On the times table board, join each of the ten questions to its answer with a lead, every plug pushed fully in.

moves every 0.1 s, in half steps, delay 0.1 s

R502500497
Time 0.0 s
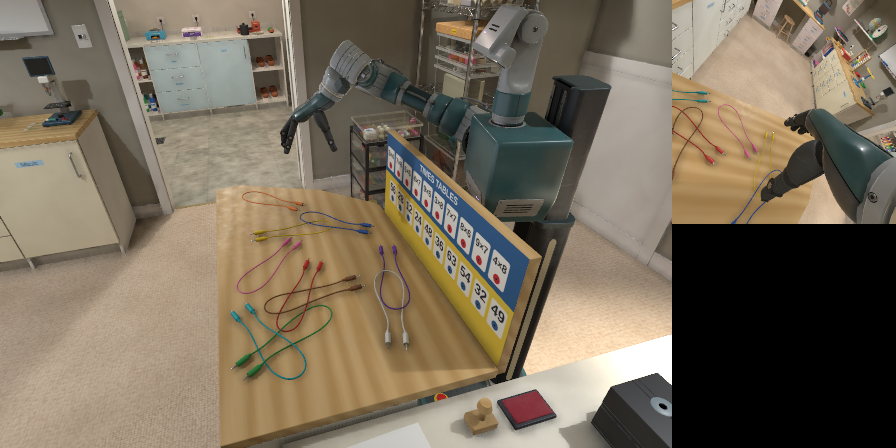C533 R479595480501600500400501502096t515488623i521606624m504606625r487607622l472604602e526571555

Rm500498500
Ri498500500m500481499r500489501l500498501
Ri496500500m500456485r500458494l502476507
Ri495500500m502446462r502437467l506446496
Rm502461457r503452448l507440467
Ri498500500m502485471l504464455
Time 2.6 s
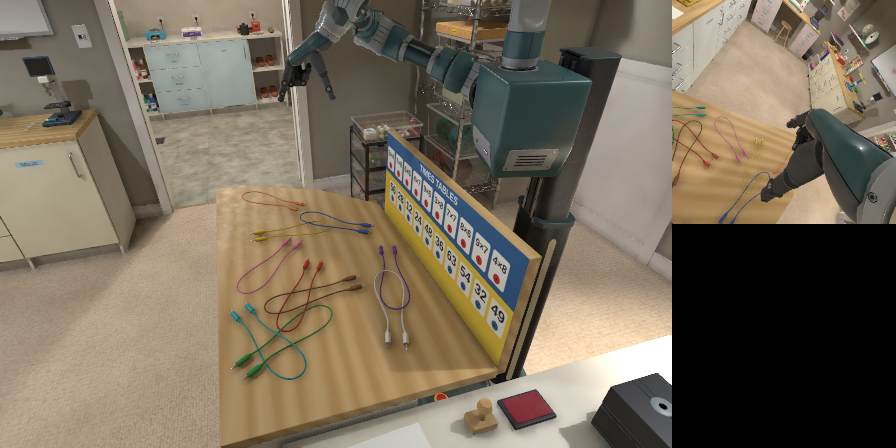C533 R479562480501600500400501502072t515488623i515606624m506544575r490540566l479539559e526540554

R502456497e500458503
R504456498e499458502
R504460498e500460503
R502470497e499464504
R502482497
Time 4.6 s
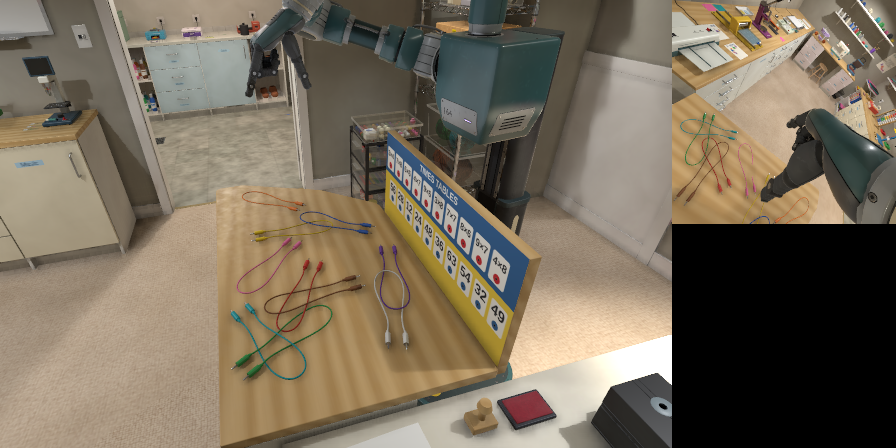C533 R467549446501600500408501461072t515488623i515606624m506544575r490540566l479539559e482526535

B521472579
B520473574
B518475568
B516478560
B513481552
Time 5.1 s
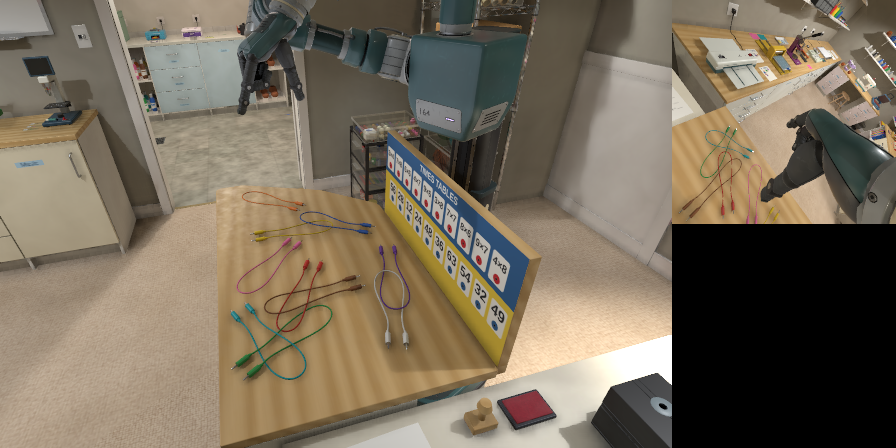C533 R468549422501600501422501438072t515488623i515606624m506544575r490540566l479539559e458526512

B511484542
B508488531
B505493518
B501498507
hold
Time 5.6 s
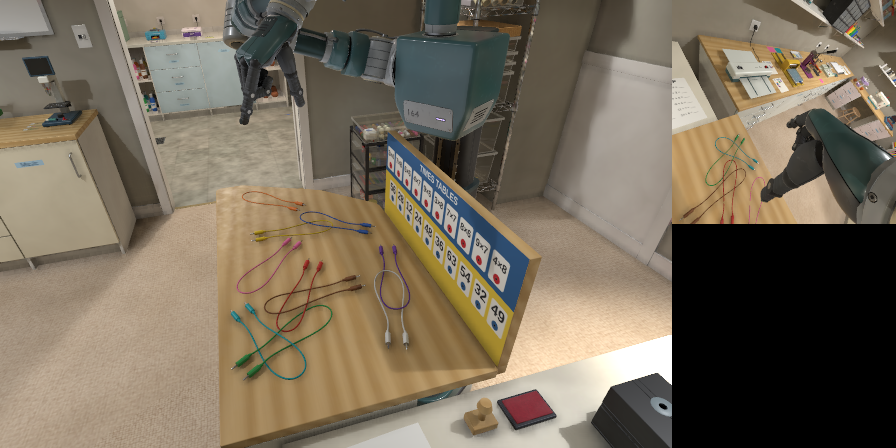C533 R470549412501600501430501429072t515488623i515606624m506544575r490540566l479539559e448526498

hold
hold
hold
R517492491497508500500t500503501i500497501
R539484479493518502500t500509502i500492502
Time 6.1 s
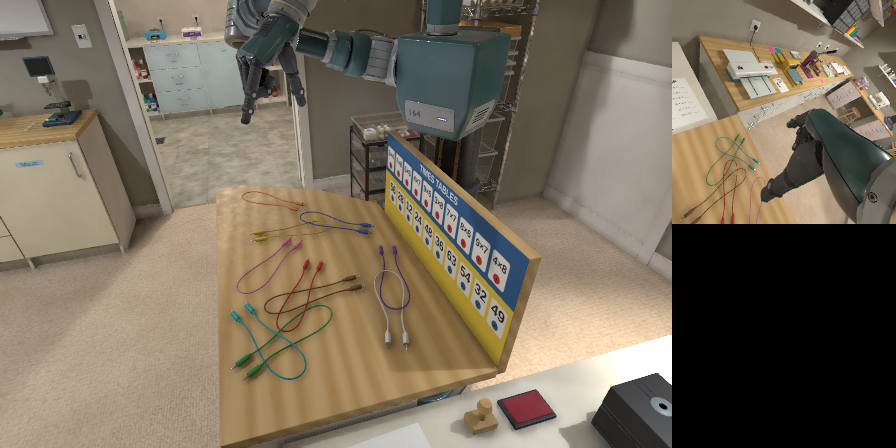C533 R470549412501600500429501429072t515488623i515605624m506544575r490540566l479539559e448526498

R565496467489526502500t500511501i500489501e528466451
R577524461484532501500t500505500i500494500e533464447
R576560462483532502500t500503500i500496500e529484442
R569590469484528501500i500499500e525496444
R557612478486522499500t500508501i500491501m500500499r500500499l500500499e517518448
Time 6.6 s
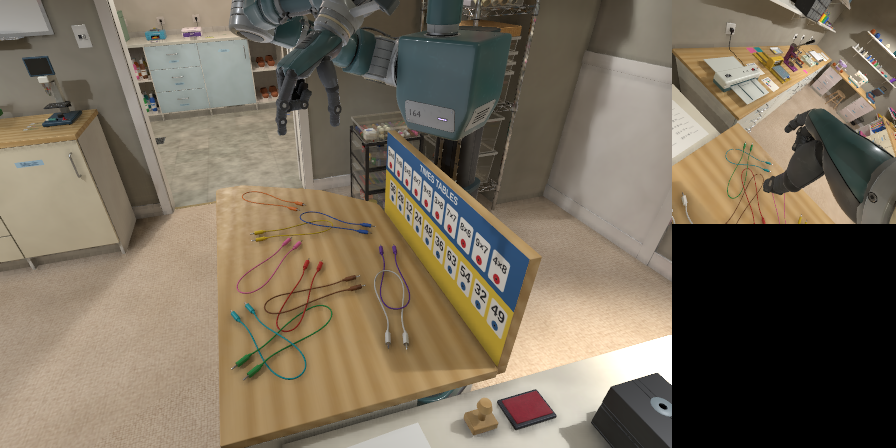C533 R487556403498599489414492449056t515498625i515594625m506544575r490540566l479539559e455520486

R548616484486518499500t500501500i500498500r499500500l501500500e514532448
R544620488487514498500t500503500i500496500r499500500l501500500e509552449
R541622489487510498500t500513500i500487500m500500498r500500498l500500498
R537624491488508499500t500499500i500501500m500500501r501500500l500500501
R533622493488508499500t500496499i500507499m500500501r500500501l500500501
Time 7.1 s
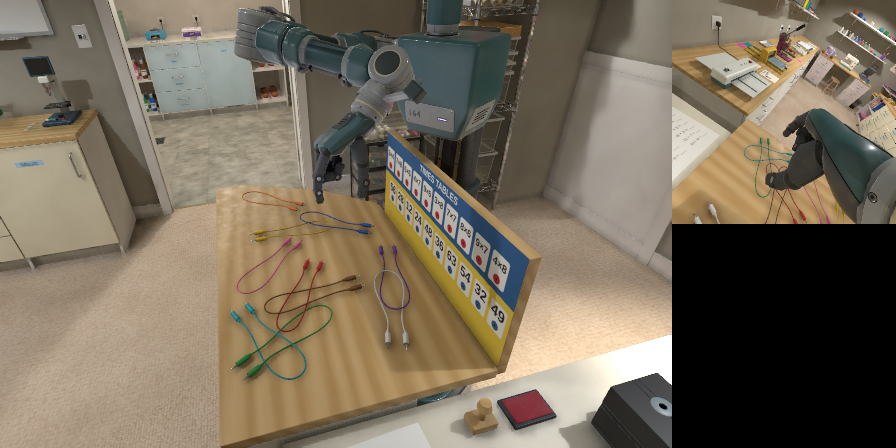C533 R498587399497597477408488463039t515509625i515582626m506544573r490540565l479539558e459529472

R532622494490508500500i500509499
R532624494490508500500
R532624494488506499500
R531624496488506499500
R529620495490506500500
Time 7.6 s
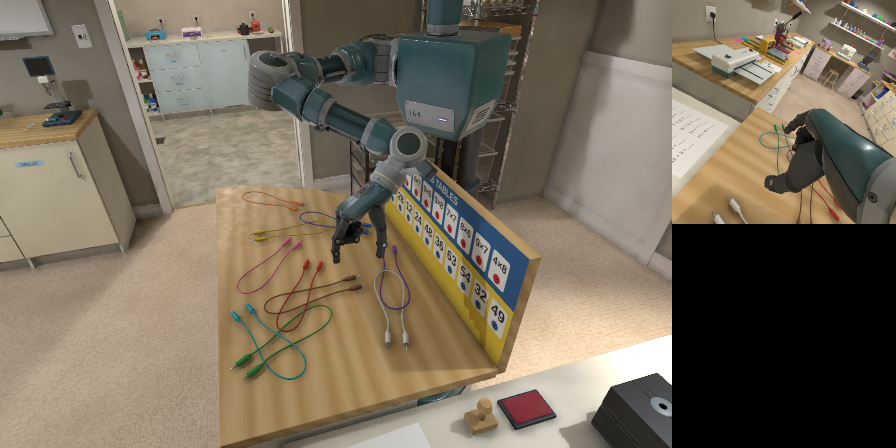C533 R505619397496595468406486470051t515502624i515591625m506544574r490540566l479539560e464549460

R530618493490508500500
R532616494488508499500e539596482
R533610493488506499500e537618501
R532592494490506500500e532620517
R528570496492506501500e531602521
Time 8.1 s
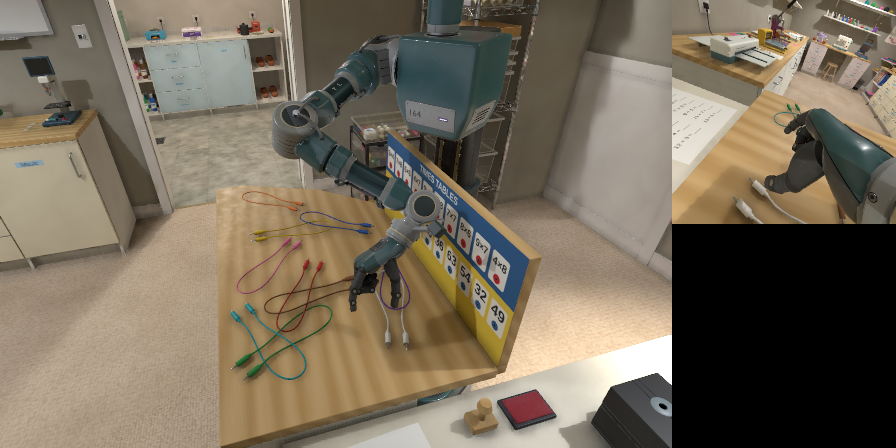C533 R513649395494591460404484478051t515502624i515591625m506544574r490540566l479539560e474574455

R525544497492504501500e526566512
R520524497493502500500e519534505
R511510498
hold
hold
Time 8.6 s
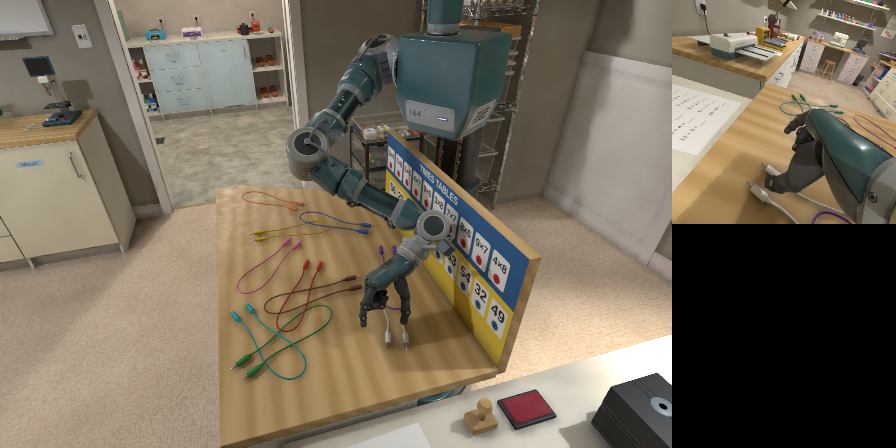C533 R518658394493589456403483481051t515502624i515591625m506544574r490540566l479539560e480589457

hold
R491514498501510498500
R484530498501516496500
R486538499501514496500
R492536501500508497500
R499528502
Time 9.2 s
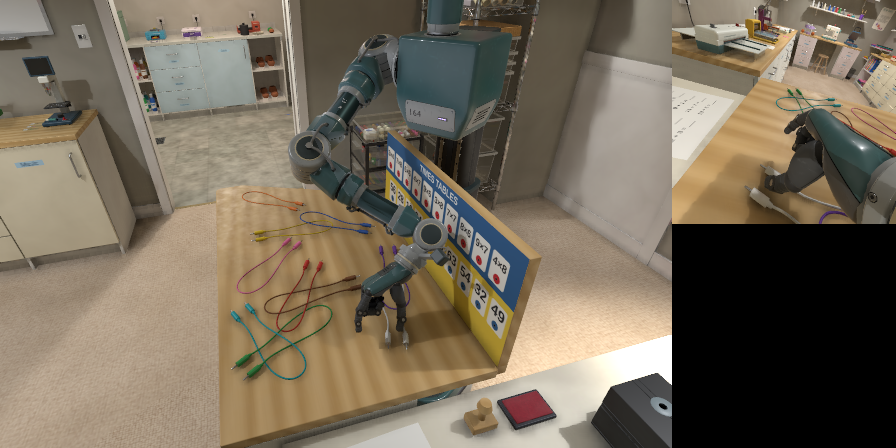C533 R515663393491590457402485489051t515502624i515591625m506544574r490540566l479539560e481592458

R500520500500502500500
R500512500
R499506502
R493502502
R486500502t500501499i500496496
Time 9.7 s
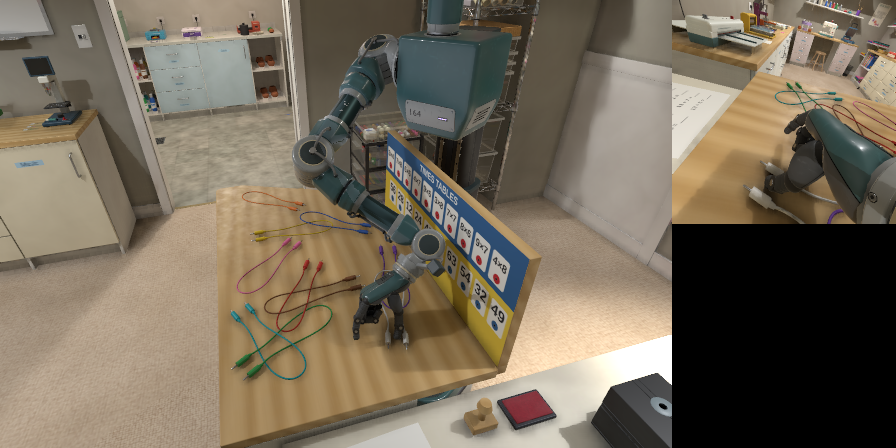C533 R514668394491590457401486491051t515502624i515591625m506544574r490540566l479539560e483595459

R480498503t500506494i500490487
R480498503t501512486i501488483
R486498502t500511484i501490488
R494496501t500510489i501490495
R504494501499506494500t501511495i501490499
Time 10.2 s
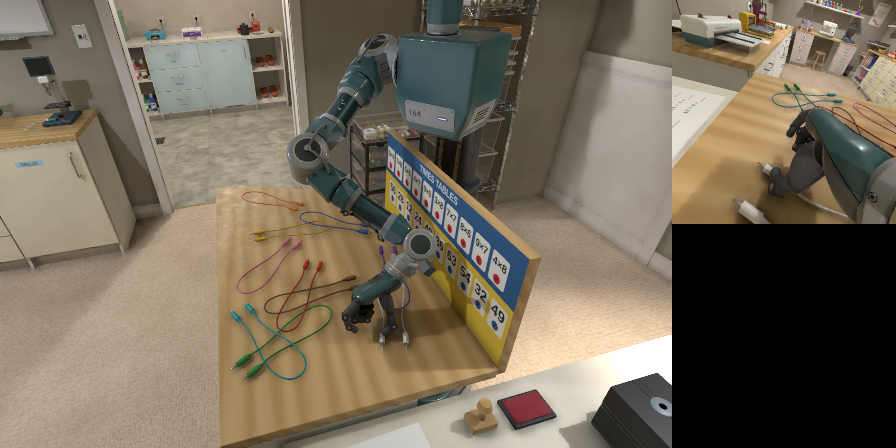C533 R510668394491590457401486491031t516514611i516577608m506544574r490540566l479539560e480593460

R512494501500512490500t501510499i500495500
R519494502501514488500i500498500
R522494501501512488500t500501498i501495498m500500499r500500499l500500499
R523496503500512490500t499495499i500498500m500499500r501500500l501500500
R523496503500510490500t500501500m500500501e511520506
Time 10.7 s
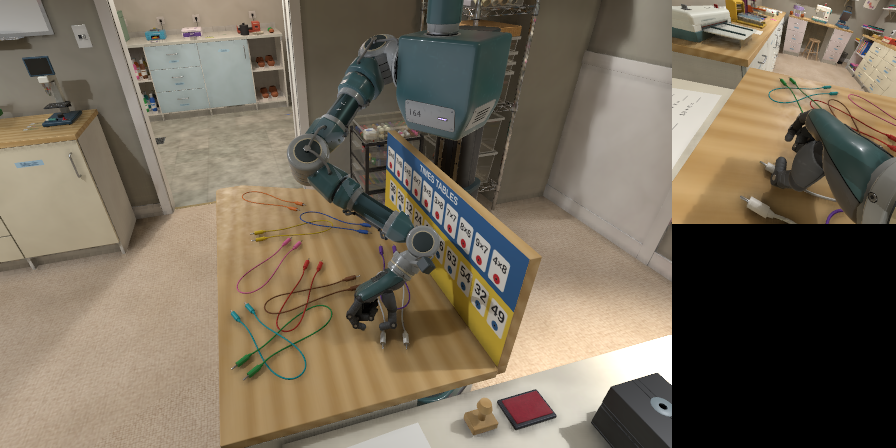C533 R512666394495591458400494499015t517526606i517567607m506544574r490540566l479539559e481594460

R519496502499508492500m500500501e510524510
R512496501499506494500r499500500e507522510
R507498500t501503499i501495499m500500499e505512506
Rt501510496i502489495m500500497r500500497l500500498
Rt500501500i500498500m500501500r500501500l499500500
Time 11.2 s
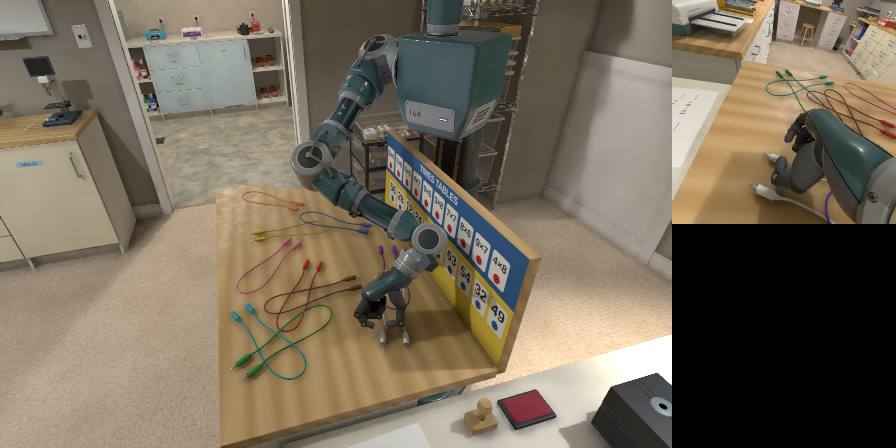C533 R516666395498591458400500506012t517527606i517566608m506543574r490540566l479539560e483599462

Ri499505502m500500501r500500501l500500501
Rl500500501
Rt500498501
hold
R504498501
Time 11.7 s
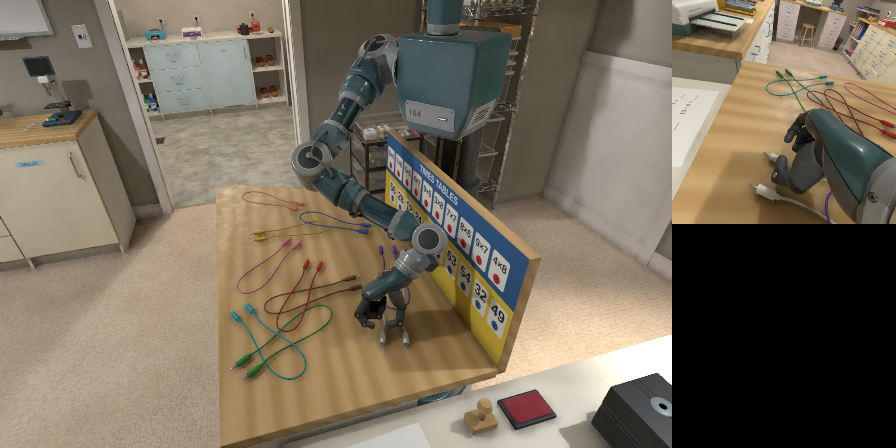C533 R516666395497591458400500506011t517528606i517566608m506543574r490540566l478539560e483599462

hold
hold
hold
R502494501500498503500t499494501i499505500
R502488501t499489502i499511500
R502484501499496504500t498486505i498515505
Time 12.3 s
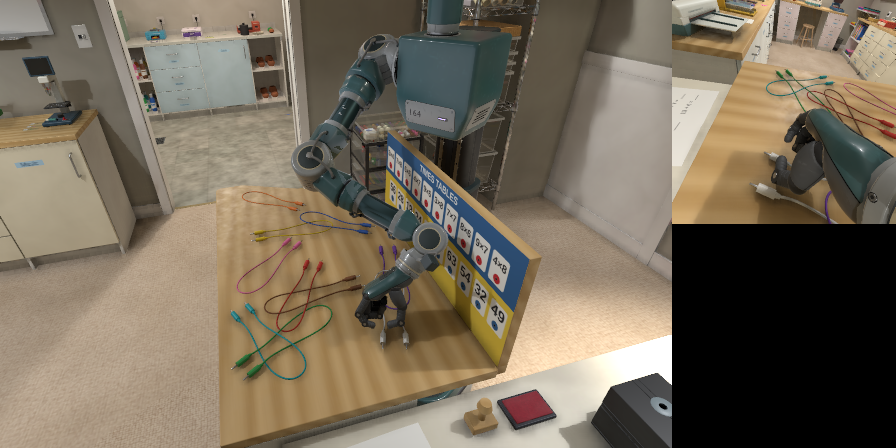C533 R517665395497591458400499505014t517527607i517567608m506543574r490540566l478539560e483599462

R502484501499496504500t498485511i499516514
R502482501500494507500t499486514i499511515
R500480503501492508500t501490511
R503476502500490510500t502495505i500504503
R502478504500490510500i500503501
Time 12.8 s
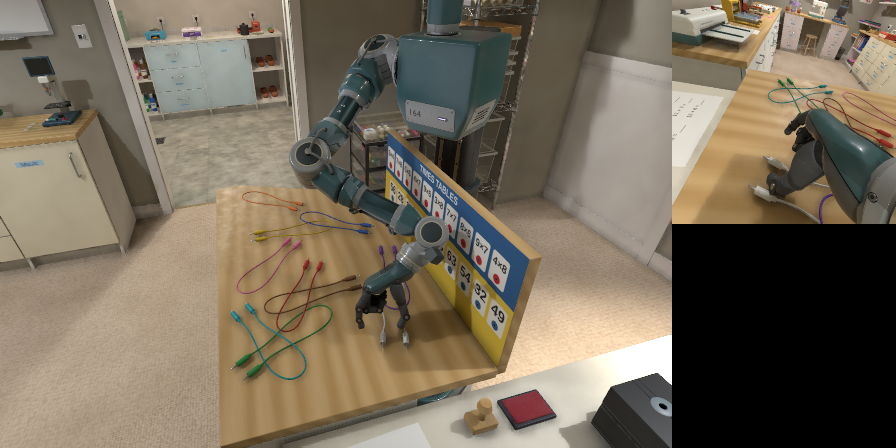C533 R516661395494590458400494500047t515504623i515589624m506543574r490540566l478539560e482596461

R502482501500490510500t500499501
R500490500500492510500t499499500
R502502501500494507500
R503508502498494506500t499500500
R503510502499494504500e502494494
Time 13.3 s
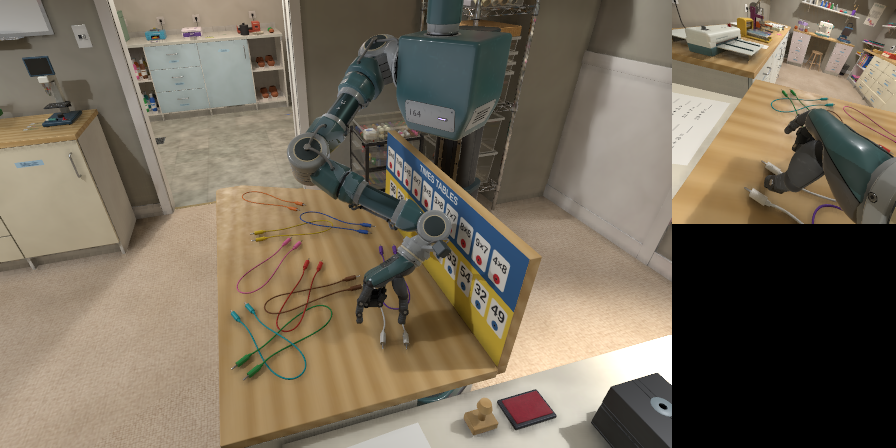C533 R516658395491590457401486493051t516502624i515592625m506543574r490540566l478539560e481593459

R500508503501494506500e502490491
R500502500e500492493
R502498501
R503494502
R502494501499500502500
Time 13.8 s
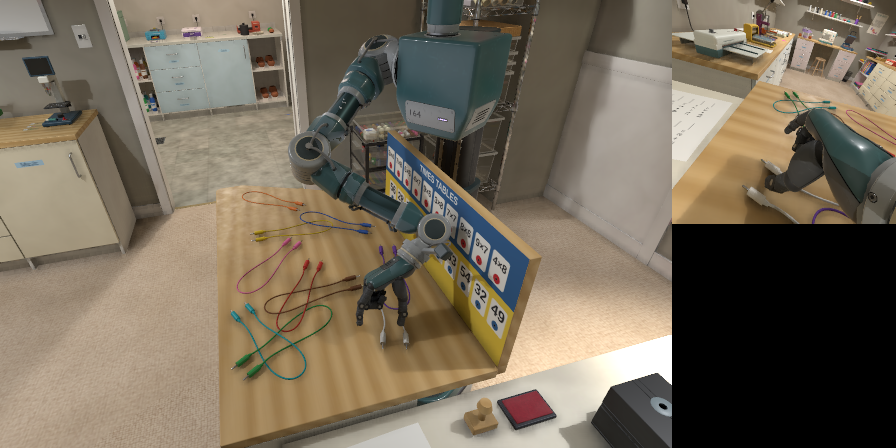C533 R516659395489589456402483489051t515502625i515592625m506543574r490540566l478539560e481592458

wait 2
R502498501
hold
R500502500
R490514497501508496500
R478526496500514493500e499520514
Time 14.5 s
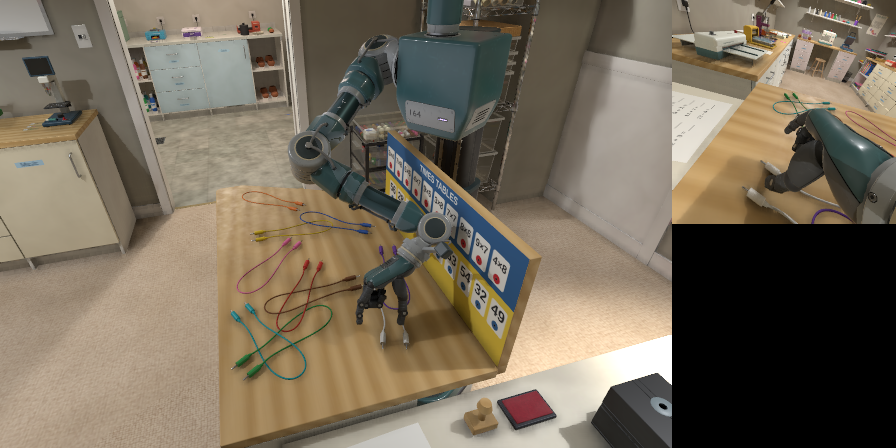C533 R516659395489589456402482489051t515502625i515592625m506543574r490540566l478539560e481592458

R480534497499512494500
R488534499500506497500
R497528500
R500518500500502500500
R500512500
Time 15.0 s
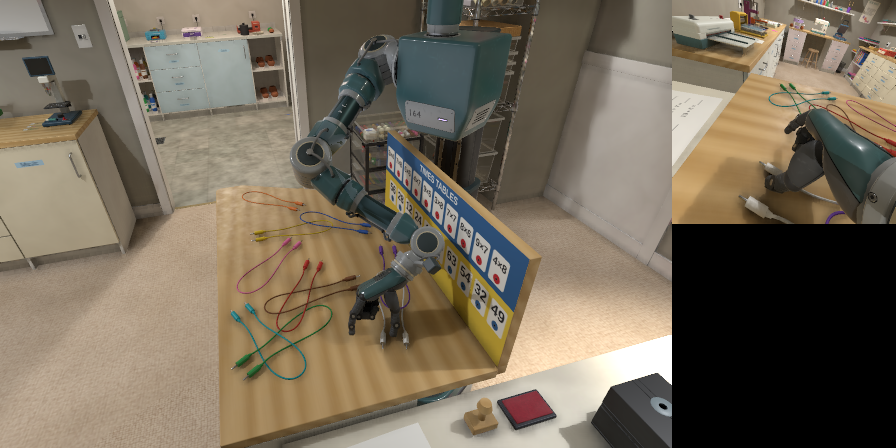C533 R512666394489590457401486497051t515502625i515592625m506543574r490540566l478539560e482596460

R500506500
R496502502
R493500502t500501500i500496497
R490500503t500505496i500490488
R490500503t500510489i501488483
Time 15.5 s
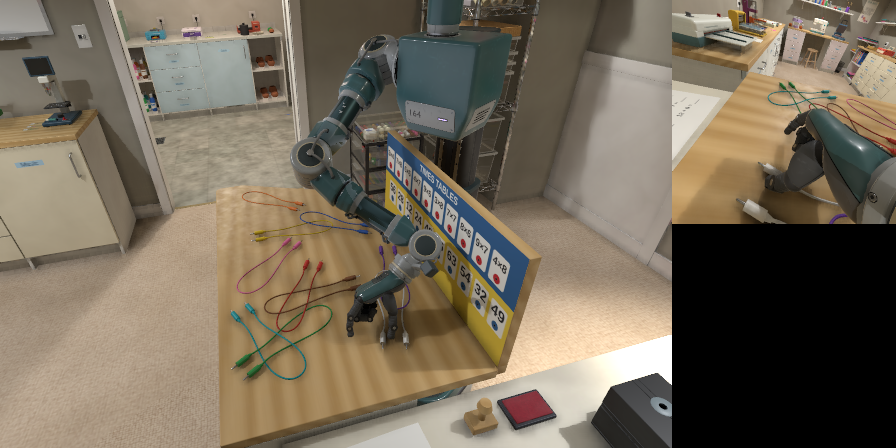C533 R511668395488590457401486497048t515503624i515588623m506543574r490540566l478539560e482597461

R493498502t501511483i501490487
R497494500501500498500t501509486i501490494
R506494499499502494500t501510493i501490499e496488495
R512494501500504490500t501510498i501495500e496484492
R519494502500506487500t501510499i501495500
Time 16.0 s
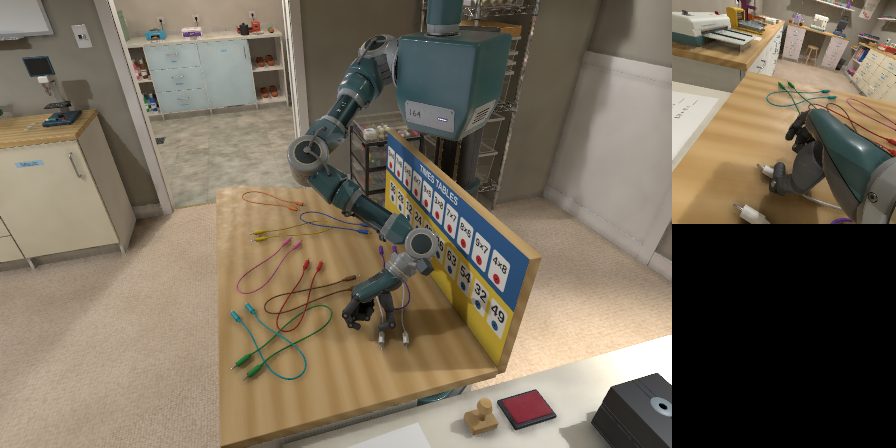C533 R510667395491590457401489498021t516520607i517569608m506543574r490540566l478539560e480595461

R522494501500506487500t500502498i501496498m500500499r500500499l500500499
R524496501500506490500t500495500i500498500m500500501r500501500l501500500
R523496500500504490500t500500501m500500501r500500501
R520496500500502493500r500500501
R512496501501502496500t500504500e504514508
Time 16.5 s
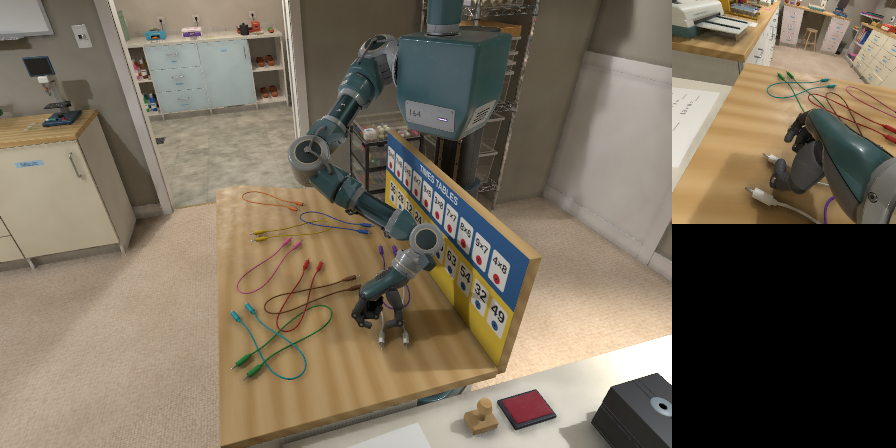C533 R515666395498591458400499503016t517524607i517566608m506543575r490540566l479539560e481595460

R507498500t500505498i501494498m500500499r500500499l500500499
Rt501511496i502488495m500500497r500500497l500500498
Rt501500500i500501500m500501500r500500499l499500500
Rt500497501i499506502m500500501r500500501l500500501
R504500501500498500500
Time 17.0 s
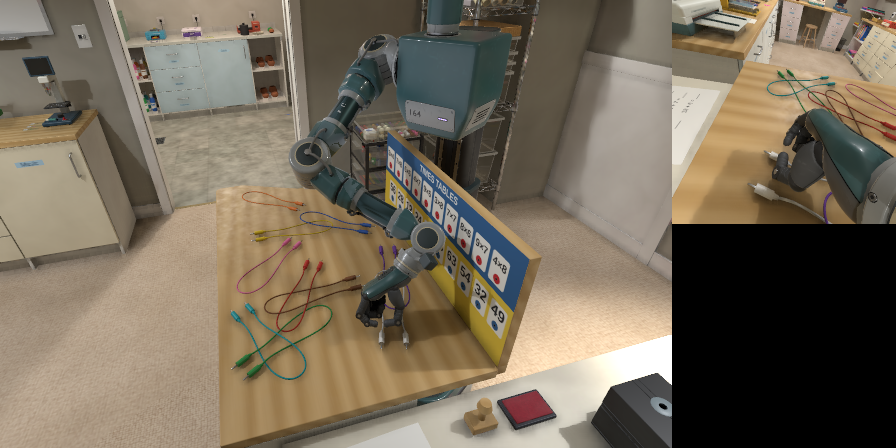C533 R516666395499591458400500504007t518531605i518562606m506544573r490540565l478539559e482597461

R507504500500490500500e494486495
R508510499500480500500e489482494
R508512499499480502500
R506514499500484500500
R503516500498490499500
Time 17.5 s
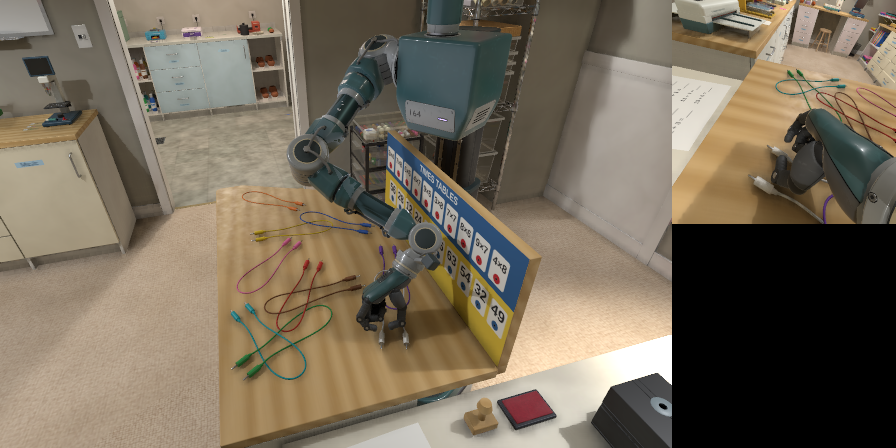C533 R518668394503591458400500492012t517528606i518566607m506543574r490540566l479539560e480595461

R500518500
R500516500
R500512500
R502508501
hold
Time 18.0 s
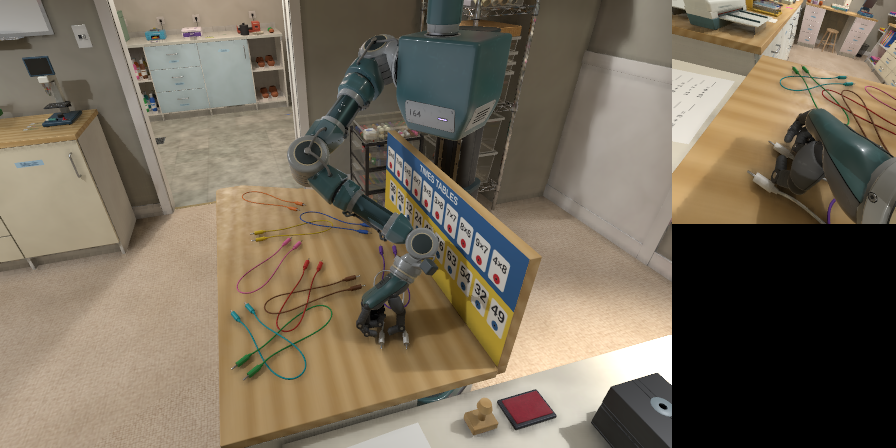C533 R518672394505590457401500489012t517528606i518566607m506543574r490540566l479539560e480596461

hold
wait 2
R503504500
R503506500
R502508501
R500508500
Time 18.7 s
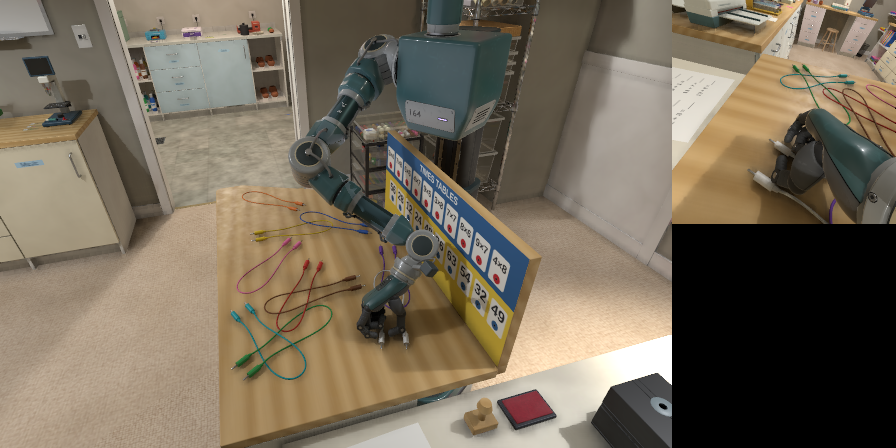C533 R518673394505590457401500489012t517528606i518566607m506543574r490540566l479539560e481596461

R502508501
R502506501
hold
hold
hold
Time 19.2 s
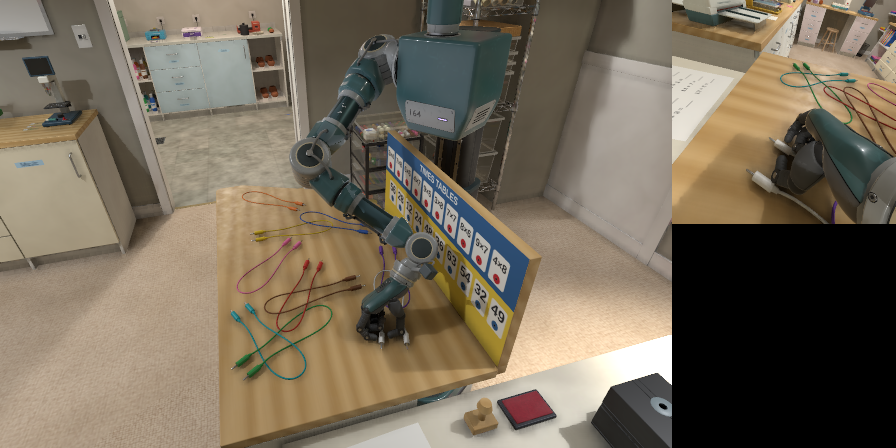C533 R518674394505590457401500489012t517528606i518566607m506543574r490540566l479539560e481597462

hold
R503504500
R503506500
R502508501
R502508501
Rt500499501i500500501
hold
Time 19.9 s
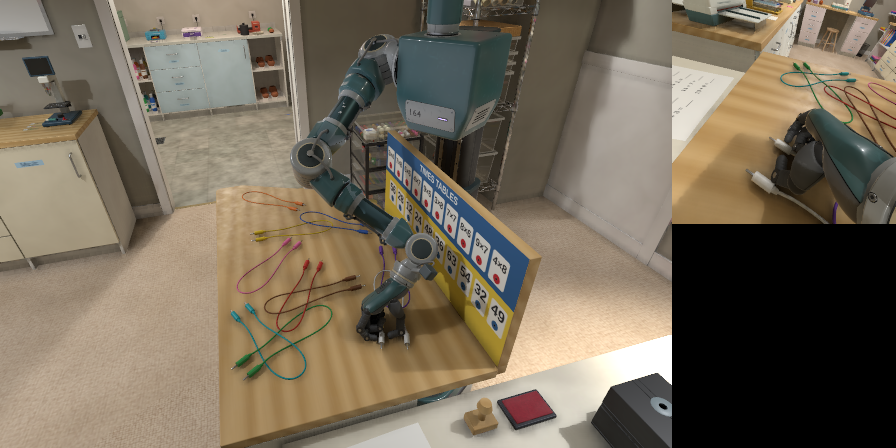C533 R518675394505590457401500489012t518528605i518566607m506543574r490540566l479539560e482597462

hold
Rt500504501i500496501
hold
Ri500496501
Rt499503500i500495500
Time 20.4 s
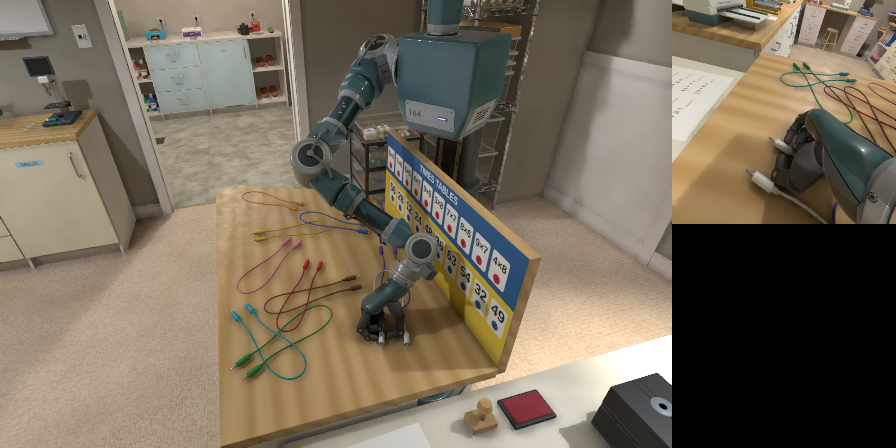C533 R518675394505590457401500489008t518530606i518564607m506543574r490540566l479539560e482597462

hold
Rt499502500i500496500
R503506502t499502501i500496501
Rt499503501i500496501
R502506501t499500500i500499500
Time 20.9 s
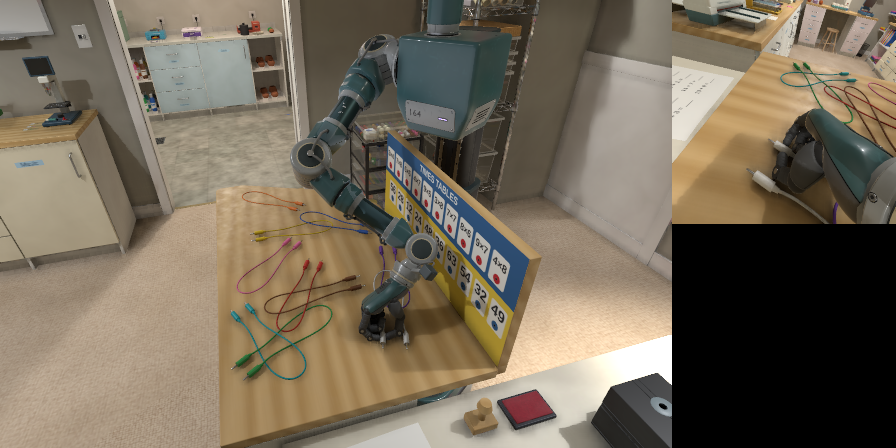C533 R518675394505590457401500489003t518533606i518558607m506543574r490540566l479539560e482597462

Rt500503498i501497498m500500498r500500498l500500499
Rt500507496i501494496m500500497r500500497l501500497
Rt500508496i501493496m500500497r500500497
Rt500508497i501492497m500500497r500500497l501501497
R503506502m500500497r500500497
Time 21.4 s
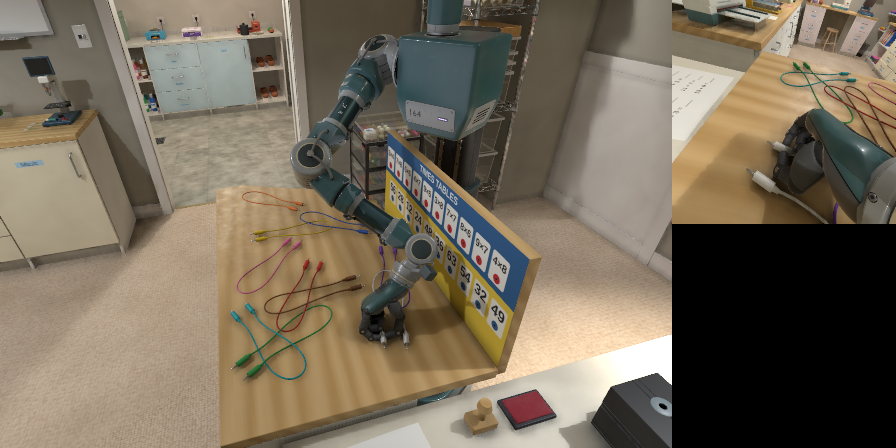C533 R517675394505590457401500489000t518535605i519557606m506543571r490540563l479539557e482597462

Rm500500497r500500497l500500498
Rt501508497m500500497r500500497l500500498
hold
Rm500500497r500501497l500501498
hold
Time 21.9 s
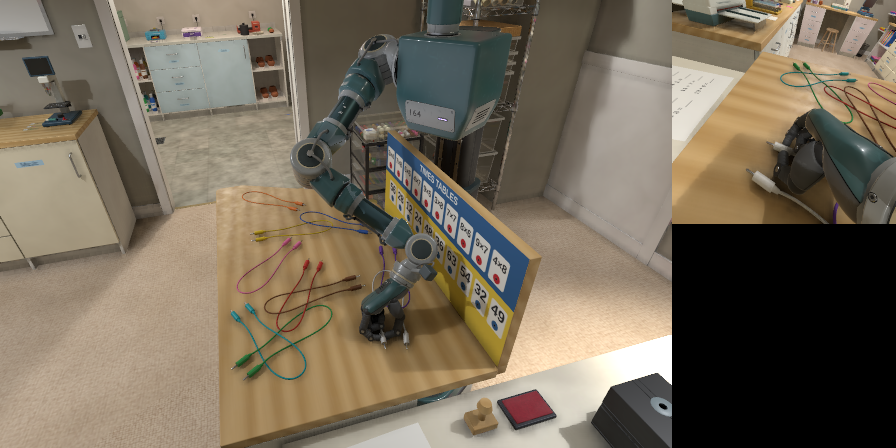C533 R517675394505590457401500489000t518535605i519556607m507543566r490540559l479540554e482597462

hold
R504496501m500501498r499501499l500501499
R503484502
R502462501
R502444504500498500500t501505498i501495497m500501499r500501499l500501499
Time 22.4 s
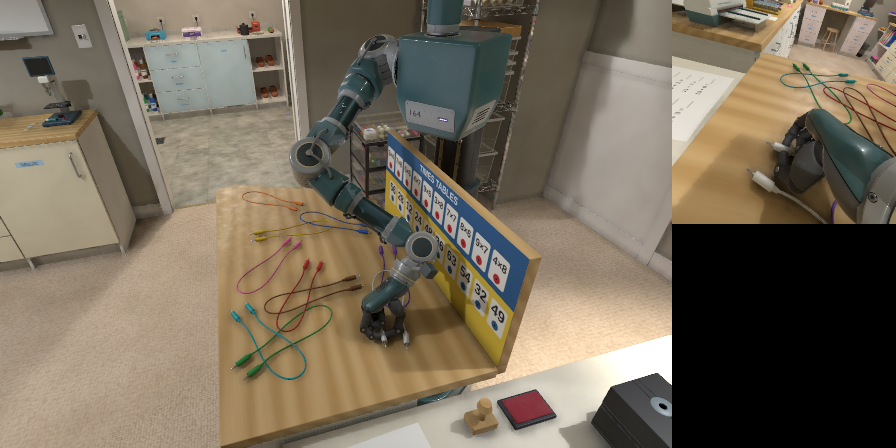C533 R518673394505590457401500489000t518535605i519556607m507544563r490542557l478541552e481597462

R503424510500494500500t501502499i501497498
R501406518499490502500
R500386533496484499500t501503499m500500501r500501500
R501370546493476500500t501504499i501495498
R502364554491470498500t501505498i501494497
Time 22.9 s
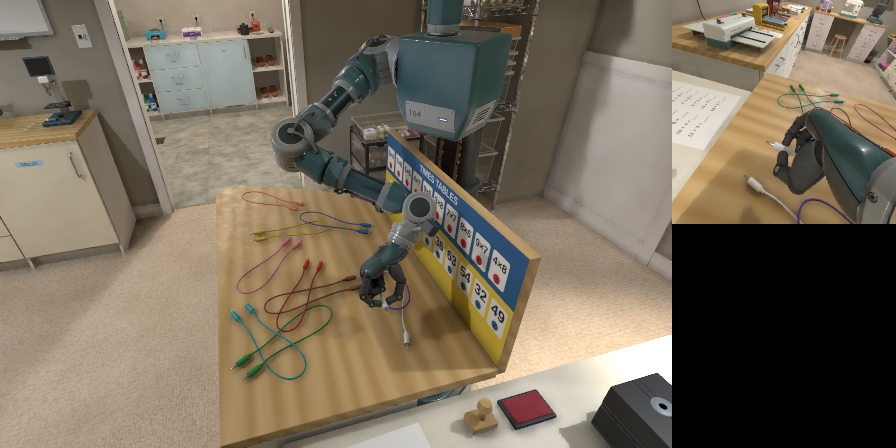C533 R518649399510589456402500480001t518535606i519557607m507545563r490543556l478542551e472585462

R502362554492468497500t501506497
R501362548492468497500t501508497i501493496e437384543
R500360543492468497500t501508496i501492495m500500499e447378550
R499358532494468498500
R495356516494468495500t501509496i501491495
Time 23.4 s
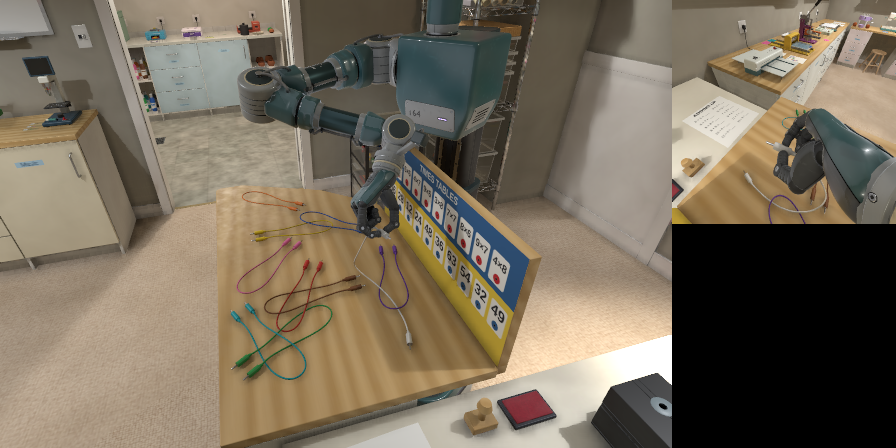C533 R518613411524585454412500453000t518535605i519556607m507545563r490543556l478542551e455559472

R491354498494468495500
R487356480494470495500e471426588
R484358465494472495500
R483360457495472494500
R487364460495472494500
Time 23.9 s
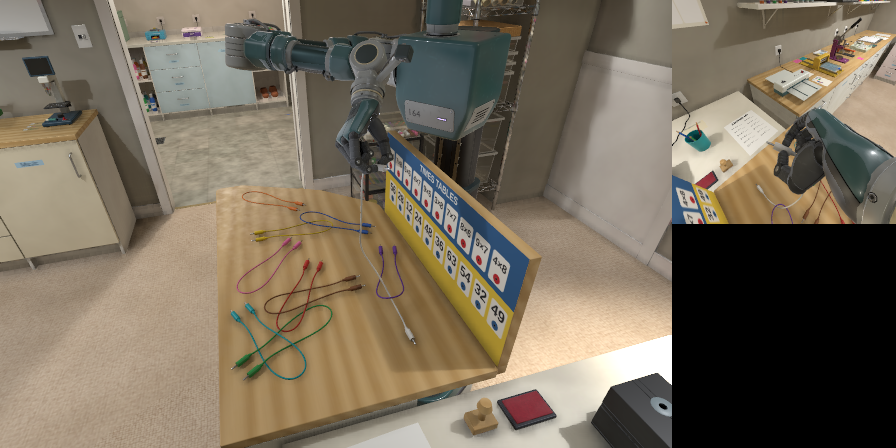C533 R514576408539582458427500432000t518535606i519556607m507545562r490543556l478542551e447537492

R492376471494474495500
R496398485494478495500
R499420494496482495500t502508497i502492496
R499436494498484496500t501505499i501495498
R496446492498486499500t501503499i501496498
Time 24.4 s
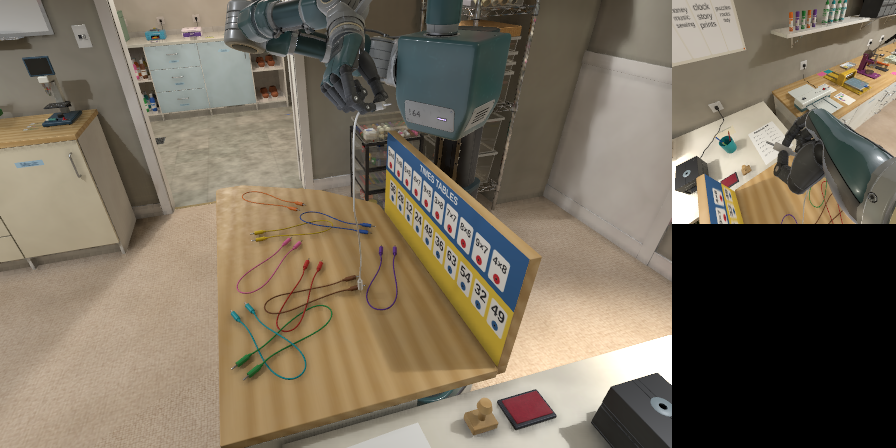C533 R512548403551578464442500418000t518535606i519556608m507545562r490543556l478542551e447527500

R491454488498486499500m500500501e501494506
R488460486498486499500l501499501e500496503
R485464484498488499500
R485470481498488499500
R485480481500490500500
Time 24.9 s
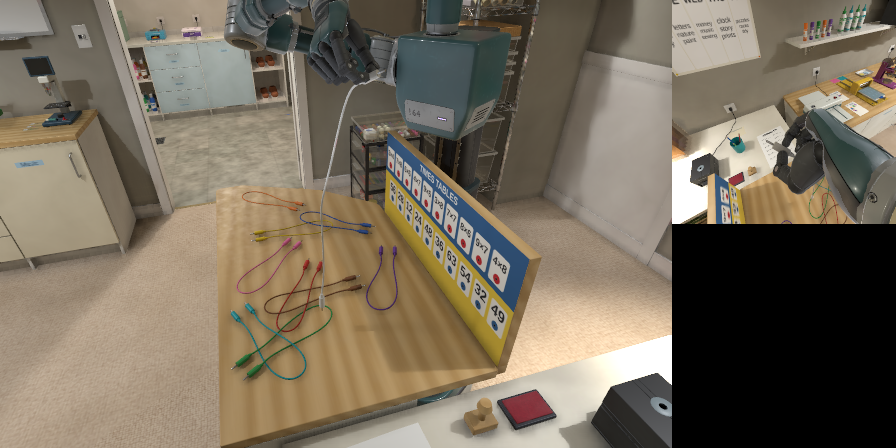C533 R509537400556577470453500412001t518535606i519556608m507545563r490543556l478541551e448526501

R485488481500490500500
R485498481500490500500
R483508479500490500500
R485520481500490500500
R486530482499490502500
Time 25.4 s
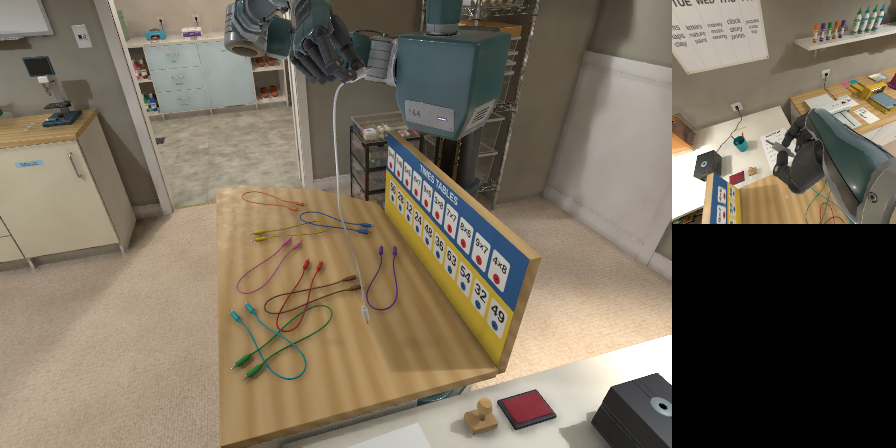C533 R504536395559577476461500408001t518535606i519556608m507545563r490543556l478541552e448529497

R494546478499486502500
R507562475500482500500
R535588471500476503500
R563608470501472506500e507552455
R580620471501470506500e512558448
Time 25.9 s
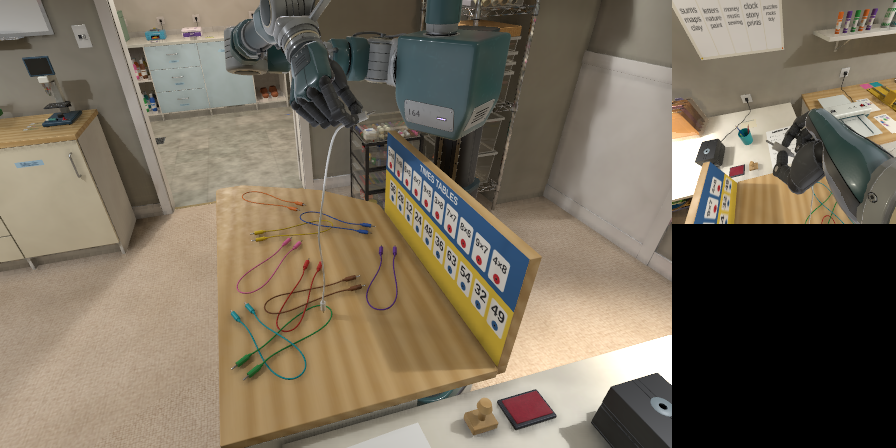C533 R506553389561578486477500403001t518535606i519556608m507545563r490543556l478541552e447539492

R582622475502470504500t501504498i501495497e517560445
R574626478500474503500t501504499
R566630480499476504500t501504498
R560634480499478504500t501505498i501494497
R559634482499480504500t501506497i501494496l500500499
